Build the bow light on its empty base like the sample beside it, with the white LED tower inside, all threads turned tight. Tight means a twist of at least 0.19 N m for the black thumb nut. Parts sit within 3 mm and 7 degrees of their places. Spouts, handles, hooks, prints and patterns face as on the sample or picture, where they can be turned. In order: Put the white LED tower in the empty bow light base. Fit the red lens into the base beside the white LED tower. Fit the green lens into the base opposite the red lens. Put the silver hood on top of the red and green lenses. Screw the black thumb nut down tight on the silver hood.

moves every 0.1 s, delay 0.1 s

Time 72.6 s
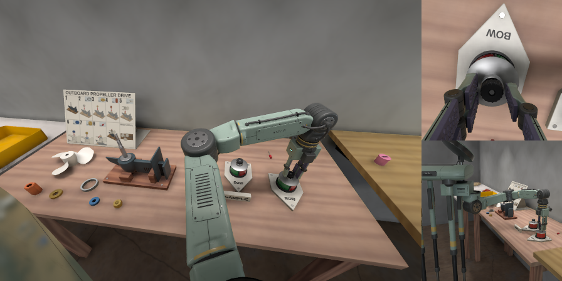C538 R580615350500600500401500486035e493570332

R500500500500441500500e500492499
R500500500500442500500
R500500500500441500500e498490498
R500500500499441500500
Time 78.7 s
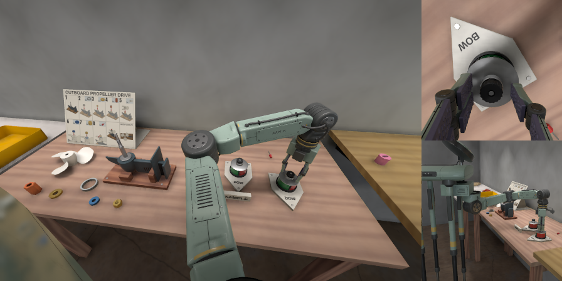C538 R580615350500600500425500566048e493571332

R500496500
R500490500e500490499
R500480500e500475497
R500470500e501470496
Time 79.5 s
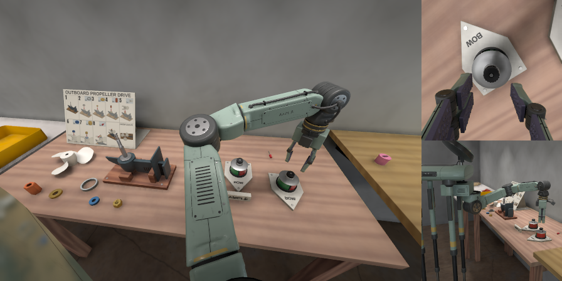C538 R580598350500600500425500566048e494557330

R500489500
R500496500
hold
hold
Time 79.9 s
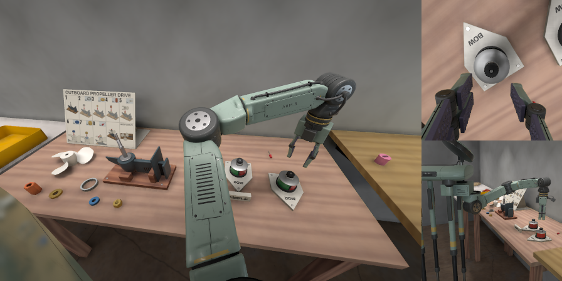C538 R580594350500600500425500566048e494552329

hold
hold
hold
hold
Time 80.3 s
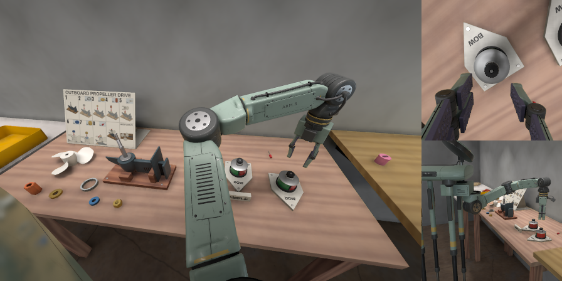C538 R580594350500600500425500566048e494552329

hold
hold
hold
hold
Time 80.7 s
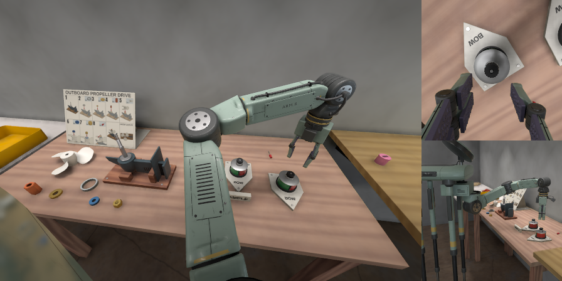C538 R580594350500600500425500566048e494552329

done
